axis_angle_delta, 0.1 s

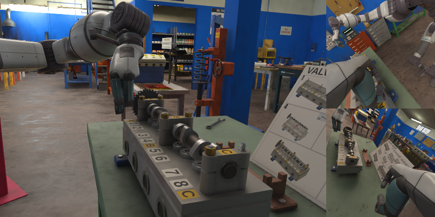R 666 -415 220, -1 0 -100, 70 72 -1, 10, tips 24 37 133, 26 80 135, 9 54 92. L 528 154 137, -1 1 -100, 17 99 1, 0, tips 24 -42 132, 27 -71 135, 9 -55 79. Base. Camera 417 -470 297, 32 92 -23, 95 -32 4

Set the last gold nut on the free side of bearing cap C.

right position: 0.0 0.0 0.0; rotation: 0.51 -0.79 0.34 0.1
left position: 0.9 -5.3 1.5; rotation: -0.14 -0.14 0.98 5.1; gripper: 0.1; thumb: 0.0 -0.4 -0.2; index: 0.1 0.5 -0.2; middle: 0.0 0.0 0.0
base: 0.0 0.0 0.0
